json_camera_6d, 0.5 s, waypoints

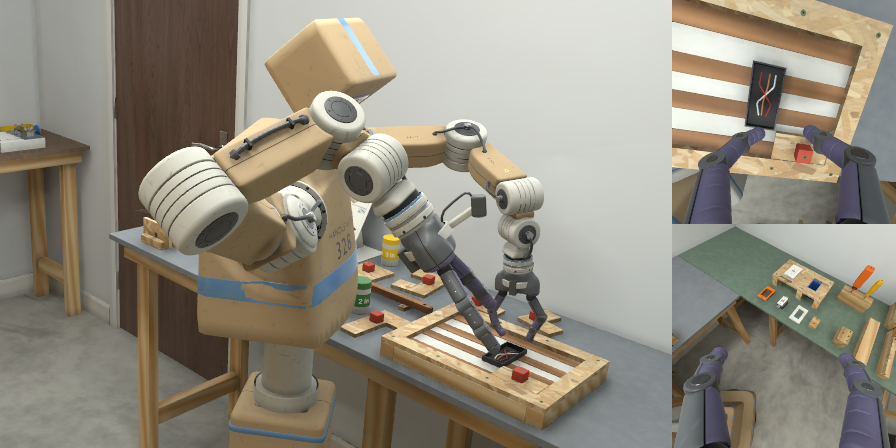R 188 118 959, 61 79 9, -16 23 -96, 126, tips 0 -74 146, 0 74 147. L 384 232 1662, 5 94 34, 88 12 -46, 44, tips 0 31 146, 0 -30 146. Base. Camera 1675, 7 -95 -31
{"right": {"position": [0.188, 0.118, 0.959], "rotation": [0.776, -0.569, -0.272, -0.164, 0.235, -0.958], "gripper": 0.126, "thumb": [0.000, -0.074, 0.146], "index": [0.000, 0.074, 0.147]}, "left": {"position": [0.384, 0.232, 1.662], "rotation": [0.474, -0.321, 0.820, 0.879, 0.117, -0.462], "gripper": 0.044, "thumb": [0.000, 0.031, 0.146], "index": [0.000, -0.030, 0.146]}, "base": [0.000, 0.000, 0.000]}

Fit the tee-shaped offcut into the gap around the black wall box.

{"right": {"position": [0.188, 0.118, 0.959], "rotation": [0.775, -0.570, -0.273, -0.165, 0.234, -0.958], "gripper": 0.126, "thumb": [0.000, -0.074, 0.146], "index": [0.000, 0.074, 0.147]}, "left": {"position": [0.379, 0.179, 1.821], "rotation": [-0.046, -0.302, 0.952, 0.976, -0.217, -0.022], "gripper": 0.044, "thumb": [0.000, 0.031, 0.146], "index": [0.000, -0.031, 0.146]}, "base": [0.000, 0.000, 0.000]}
